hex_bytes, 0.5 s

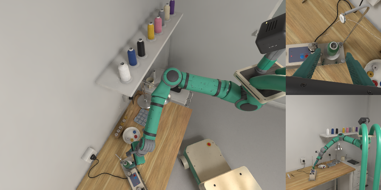R -162 1032 191, -47 87 -13, -27 0 96, 68. Camera 1187, -6 82 57, 100 7 0

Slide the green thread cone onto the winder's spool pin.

7F580143B80581B7FE459
